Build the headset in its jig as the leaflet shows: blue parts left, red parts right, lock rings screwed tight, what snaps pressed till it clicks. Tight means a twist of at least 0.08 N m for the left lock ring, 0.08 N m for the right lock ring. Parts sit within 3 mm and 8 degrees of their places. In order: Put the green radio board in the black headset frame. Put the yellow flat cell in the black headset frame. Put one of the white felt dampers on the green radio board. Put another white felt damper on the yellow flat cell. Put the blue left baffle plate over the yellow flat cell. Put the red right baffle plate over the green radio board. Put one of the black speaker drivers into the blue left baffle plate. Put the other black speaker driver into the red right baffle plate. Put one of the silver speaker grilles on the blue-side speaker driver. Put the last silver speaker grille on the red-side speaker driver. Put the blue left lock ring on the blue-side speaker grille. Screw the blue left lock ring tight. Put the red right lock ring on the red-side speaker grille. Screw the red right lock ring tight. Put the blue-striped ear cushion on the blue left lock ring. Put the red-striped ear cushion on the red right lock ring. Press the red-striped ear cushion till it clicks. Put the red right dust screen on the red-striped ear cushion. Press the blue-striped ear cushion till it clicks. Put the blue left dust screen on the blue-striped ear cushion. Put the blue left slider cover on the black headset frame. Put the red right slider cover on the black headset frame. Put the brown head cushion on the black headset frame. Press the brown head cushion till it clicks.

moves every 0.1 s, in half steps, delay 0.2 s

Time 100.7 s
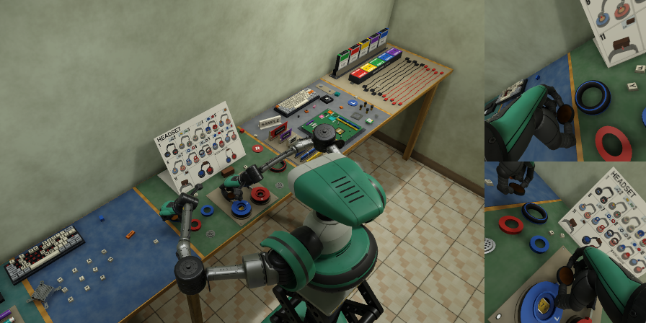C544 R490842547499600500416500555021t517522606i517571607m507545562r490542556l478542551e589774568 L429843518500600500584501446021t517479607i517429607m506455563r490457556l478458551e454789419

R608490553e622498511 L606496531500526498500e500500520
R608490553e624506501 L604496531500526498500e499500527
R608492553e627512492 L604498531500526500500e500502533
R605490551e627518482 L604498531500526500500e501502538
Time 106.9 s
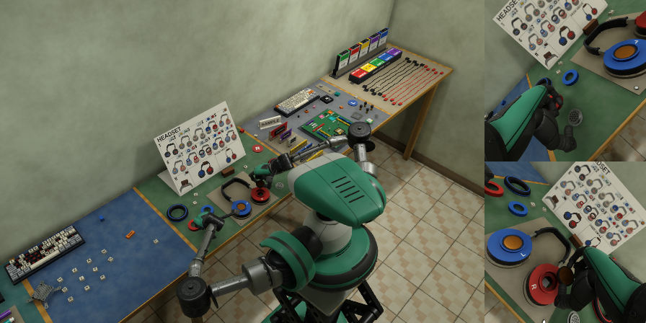C544 R518841561499600502416498554021t517522607i517571607m507545562r490543556l478542551e621775570 L460850505500600501546501411028t516484607i516423608m506457574r490460566l479461560e458789399

hold
R502504498 L503504504
R500510492 L505514505498500498500
R501516485 L508524509
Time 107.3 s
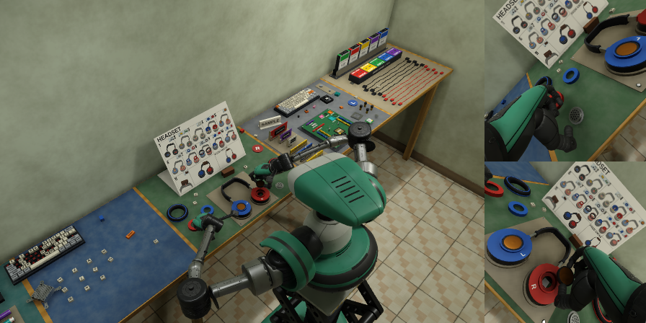C544 R518841561499600502416498554021t517522607i517571607m507545562r490543556l478542551e621775570 L460851505500600501546501411028t516484607i516423608m506457574r490460566l479461560e458789399

R500524480 L508532509
R500528480 L507532505
R499526486 L502526502
R501520494500502502500 L500516500
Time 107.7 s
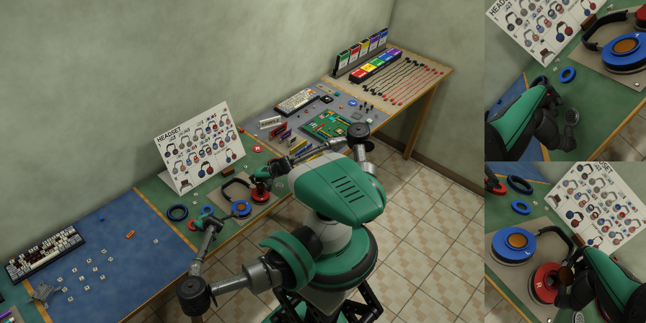C544 R518845558499600502416498554021t517522607i517571607m507545562r490543556l478542551e619777570 L461856507501600500546499411028t516484607i516423608m506457574r490460566l479461560e457791402

R502514498e496498501
R500510500e496496501
R500504500e498500500 Li500499500
Le500494498
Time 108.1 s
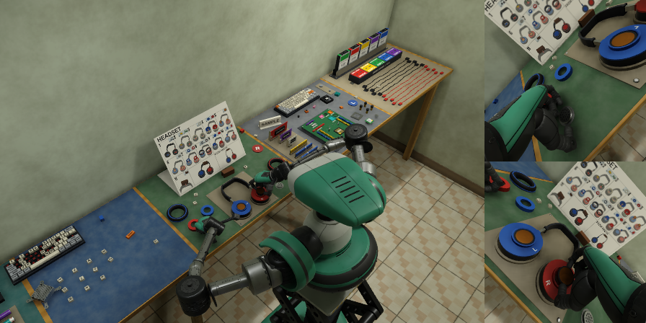C544 R518849556498600502417497555021t517522607i517571607m507545562r490543556l478542551e618778571 L461859507500600500546500411028t516484607i516423608m506457574r490460566l479461560e457792402

hold
hold
L502502500500502500500
hold
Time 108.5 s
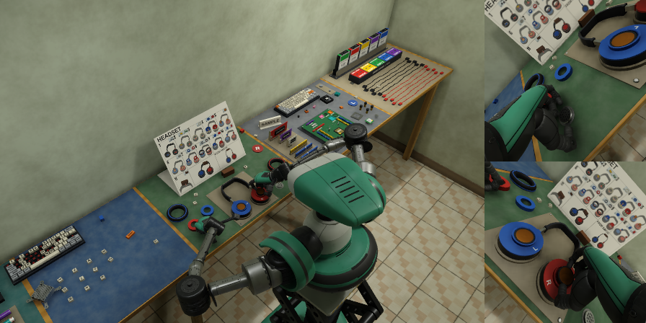C544 R518849557498600502417497555021t517522607i517571607m507545562r490543556l478542551e618778571 L461859507500600500546500411029t516484607i516422607m506457574r490460566l479461560e457792403

hold
R500498500t500503499i500497499 L500502498t501495500i500505500
Rt501500500i500499500
R500496500t500499500i500501500 L500502498i501505500
